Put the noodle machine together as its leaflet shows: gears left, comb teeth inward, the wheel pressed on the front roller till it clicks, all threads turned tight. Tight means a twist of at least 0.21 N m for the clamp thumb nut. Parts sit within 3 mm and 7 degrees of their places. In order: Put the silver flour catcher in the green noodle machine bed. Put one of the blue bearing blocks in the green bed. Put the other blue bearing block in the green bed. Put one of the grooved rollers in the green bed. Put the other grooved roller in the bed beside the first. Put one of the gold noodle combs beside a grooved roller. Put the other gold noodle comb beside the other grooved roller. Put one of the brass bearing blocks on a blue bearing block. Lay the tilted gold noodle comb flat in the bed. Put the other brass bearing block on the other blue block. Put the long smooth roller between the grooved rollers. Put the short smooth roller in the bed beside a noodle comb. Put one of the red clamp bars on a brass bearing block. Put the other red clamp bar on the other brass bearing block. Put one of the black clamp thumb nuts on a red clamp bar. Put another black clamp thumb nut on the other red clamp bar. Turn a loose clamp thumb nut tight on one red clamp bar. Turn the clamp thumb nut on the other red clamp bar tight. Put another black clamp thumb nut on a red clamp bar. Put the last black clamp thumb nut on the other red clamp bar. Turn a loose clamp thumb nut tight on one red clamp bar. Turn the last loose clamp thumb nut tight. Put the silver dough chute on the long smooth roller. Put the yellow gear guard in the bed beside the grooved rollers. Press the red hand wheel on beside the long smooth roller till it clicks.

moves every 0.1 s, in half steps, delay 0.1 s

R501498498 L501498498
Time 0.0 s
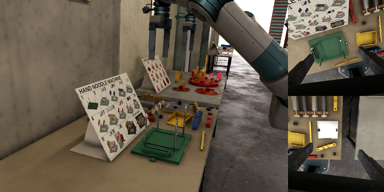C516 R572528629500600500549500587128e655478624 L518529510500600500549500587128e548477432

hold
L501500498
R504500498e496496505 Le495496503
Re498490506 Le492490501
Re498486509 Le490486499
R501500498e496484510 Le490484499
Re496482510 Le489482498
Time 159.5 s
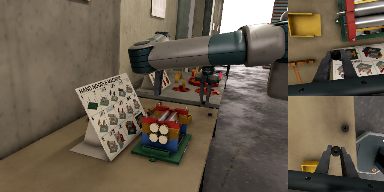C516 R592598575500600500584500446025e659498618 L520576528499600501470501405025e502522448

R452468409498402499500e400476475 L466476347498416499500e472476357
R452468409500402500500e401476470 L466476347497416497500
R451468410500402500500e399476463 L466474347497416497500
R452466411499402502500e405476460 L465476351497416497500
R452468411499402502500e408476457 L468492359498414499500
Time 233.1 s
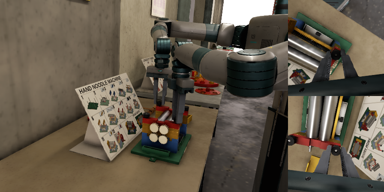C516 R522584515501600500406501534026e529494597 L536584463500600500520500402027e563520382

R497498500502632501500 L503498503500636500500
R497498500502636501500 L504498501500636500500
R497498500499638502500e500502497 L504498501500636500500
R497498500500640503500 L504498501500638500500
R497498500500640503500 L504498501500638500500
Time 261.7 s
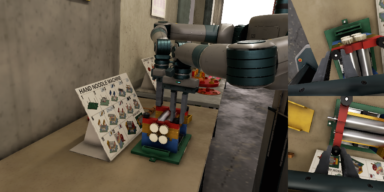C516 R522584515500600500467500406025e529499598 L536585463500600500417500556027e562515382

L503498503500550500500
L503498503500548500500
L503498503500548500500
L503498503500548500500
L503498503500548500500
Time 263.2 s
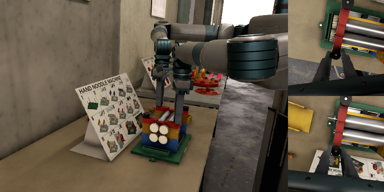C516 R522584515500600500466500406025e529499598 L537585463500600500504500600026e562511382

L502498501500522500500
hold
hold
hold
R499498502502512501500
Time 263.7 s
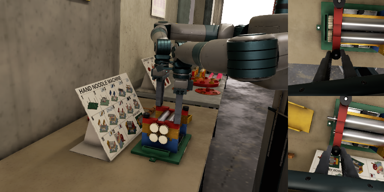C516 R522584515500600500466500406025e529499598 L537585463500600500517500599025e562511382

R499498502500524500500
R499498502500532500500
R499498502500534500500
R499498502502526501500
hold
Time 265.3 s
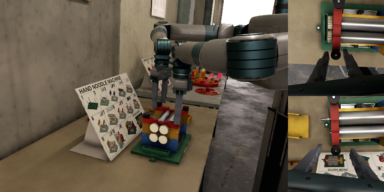C516 R522584515500600501447500415080e528499597 L537585463500600500517500598040e562511382

R502440528500516500500e512462529 L506448487
R503456574500530500500e529474573 L514438459
R503482616500540500500 L524444426
R503506640500542500500 L531462400
R500516648500542500500 L535476383e591480404
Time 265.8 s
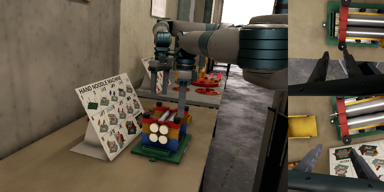C516 R522577528500600500433500426080e533493608 L539574455500600500517500598040e565505377

R495522649500542500500 L536484373500500500500
R484522647500544500500 L534486381
R472524645501548498500e580518598 L528486400
R455526641501550498500e571512580 L520490430
R438528634501552498500e557510560 L511494462
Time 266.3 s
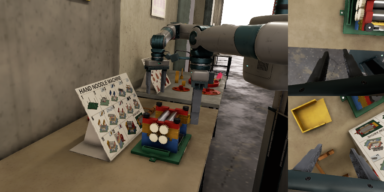C516 R519582560500600500412500453080e551498635 L545571430500600501517499598040e586502357

R418528622502552501500
R400528609502552501500
R385528591502552501500
R374524573502550501500
R365524555502548501500
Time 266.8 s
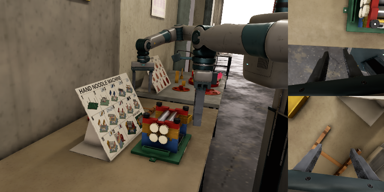C516 R498588585501600499400501491080e559500643 L546571427500600500518500598040e591501354

R357522543503544503500e434514430
R358520530503542503500e423516412
R358518523502540504500e422518401
R368514518502536504500e421528392
R385512514502532504500
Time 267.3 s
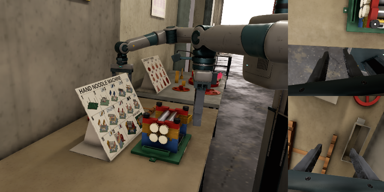C516 R468593594502600500403502524080e545504629 L546570427500600500518500598040e590502354

R413512509502524504500
R448502502
hold
hold
R501496498502500501500
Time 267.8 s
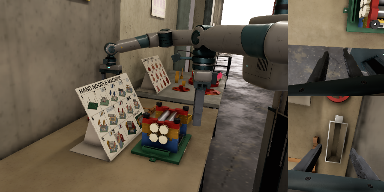C516 R454596597501600500407501537080e536509613 L546571427500600500518500598040e590502354

R501498498 L503500500
hold
hold
hold
hold
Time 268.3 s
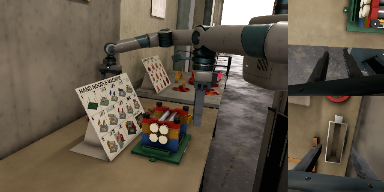C516 R453596596500600500407500537080e535509613 L546571427500600500518500598040e591502354

R504496498
hold
hold
R503496500
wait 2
R504530498
R506562500
R506588500
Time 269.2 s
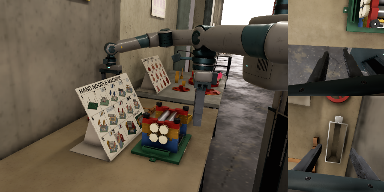C516 R453596596500600500407500537080e535509613 L546571427500600500518500598040e591502354

R504584498
R504558498
R504528498
hold
hold
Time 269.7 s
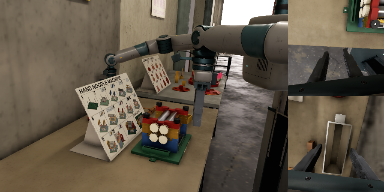C516 R454612596501600500407500537080e534518609 L546571427500600500518500598040e591502354

hold
R503498500500500500460
R503498500500500500460
R503498500500500500460
R503496500500500500490
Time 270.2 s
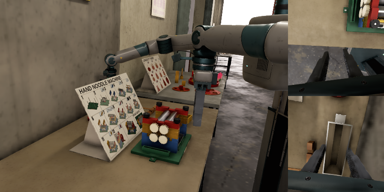C516 R454612596500600500407500537059e534518609 L546571427500600500518500598040e591502354

R503492500500498500490
R504466501500492500490
R508434499499480502500
R530410489499460502500
R558402479500440500500
R591416468498430499500
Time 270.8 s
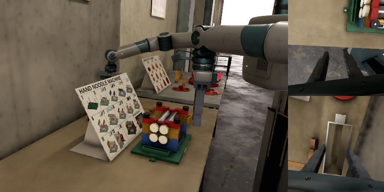C516 R455604596500600500403500526059e536513614 L546571427500600500518500598040e591502354

R615434459498428499500
R633452453498430499500e555462580
R641458450500430497500
R644460447500430497500
R646460444498428496500
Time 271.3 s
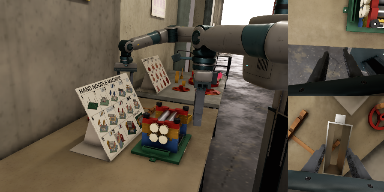C516 R478590587499600501404499474059e549502633 L546571427500600500517500598040e591502354

R641460437498426496500
R638456429500424497500
R628456415500420497500e505478504
R618454403500418497500e485478484
R603454390500416497500e465474464
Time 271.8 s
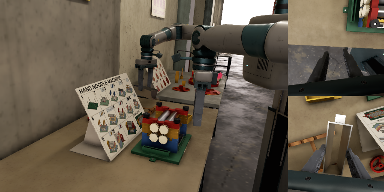C516 R508581573499600501433500426059e557498641 L546571427500600500518500598040e591502354

R589454379500416497500e444476439
R572454367500416497500e428472415
R556454358498418499500e422470398
R539456354498422499500e419468380
R524456349498424499500e421470368
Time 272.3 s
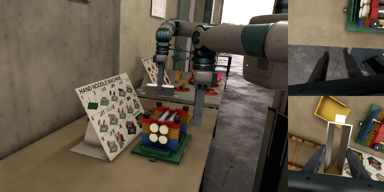C516 R526571547500600501489501401059e545492628 L546571427500600500518500598040e590502354

R514458349498426499500e427474358
R509458349498428499500e437476356
R506462349499428502500
R506468349499426502500
R505492359499420502500
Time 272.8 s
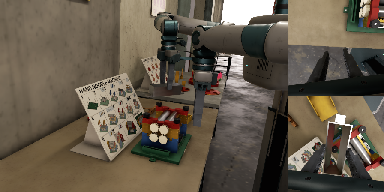C516 R529563514501600501544500410059e530485598 L546571427500600500518500598040e590502354

R505526380497412500500
R502556415497416500500
R502574452497426500500e488554447
R501564480499450502500e492544475
R501540496499474502500e497526492
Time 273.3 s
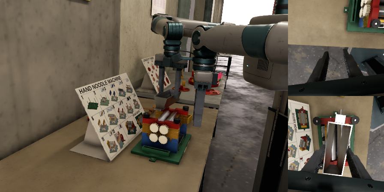C516 R529569489500600501588500453059e524491574 L546571426500600500518500598040e590502354

Re498514499
hold
R503496503
hold
hold
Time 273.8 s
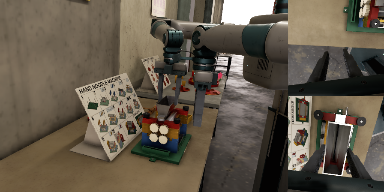C516 R529574489500600500593500463059e524494572 L546571427500600500518500598040e591502354

hold
R500498506
hold
R500498506
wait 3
R502506501
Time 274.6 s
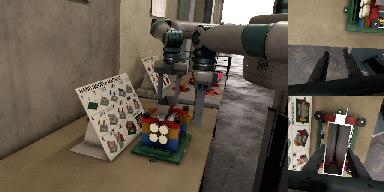C516 R529574489500600500593500463059e524494573 L546571427500600500518500598040e591502354

R504514501
R504522501
R503524503
R503516503
hold
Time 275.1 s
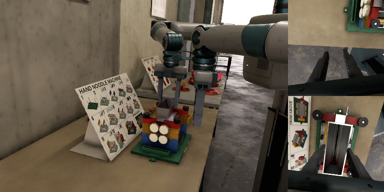C516 R529578489500600500593500463059e523497573 L546571427500600500518500598040e591502354

hold
hold
R500502503497498500540
R500502503497498500540
R502500501497500500540
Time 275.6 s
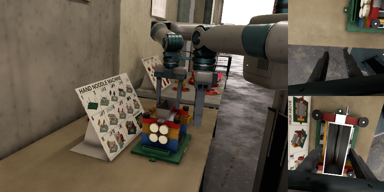C516 R529579489500600500593500464089e523497572 L546571427500600500518500598040e590502354

R503498503500500500521
hold
hold
R502480501499500502500
R500450500495502503500
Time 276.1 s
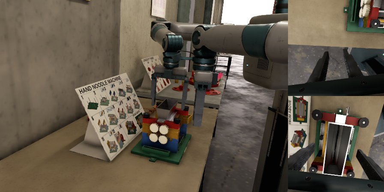C516 R529579489500600500593500464120e523498573 L546571427500600500518500598040e591502354

R491426516486502507500
R478420547474504515500e519466609
R462442586466504518500e536488663
R453478615466504518500e552516690
R452510633468504515500e571540699
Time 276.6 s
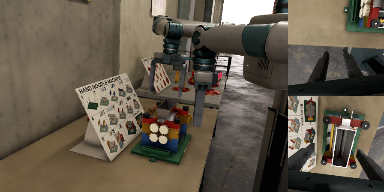C516 R525566498491598485592503462120e526491589 L546571427500600500518500598040e590502354

R455526638471504515500e590552696
R468532639470504516500e612558692 Le497502500
R485532640467504517500e637556687
R507534638464506517500e661554678
R531534635463506518500e684544667
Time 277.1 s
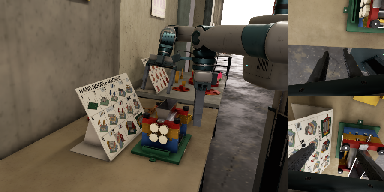C516 R517572528479590462591504458120e547502631 L546571427500600500517500598040e591502354

R558534626463504518500
R581534615463504518500
R599530599464504517500
R615528584466504515500
R626528569467504517500
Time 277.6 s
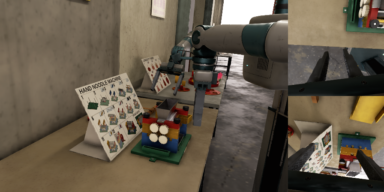C516 R532579553466573440589504454120e591508663 L546571427500600500518500598040e591502354

R632530558468502515500
R617536545470502514500
R589542532472502511500
R562548517475500510500
R549550511477500509500e503522500
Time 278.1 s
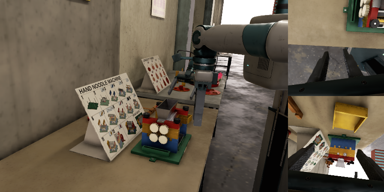C516 R556587565458554427587503451120e624502670 L546571427500600500517500598040e590502354

R542558507478500507500e463522497
R529570506477502509500e416530491
R519564503481502507500
R509540502
R504514501496500502500
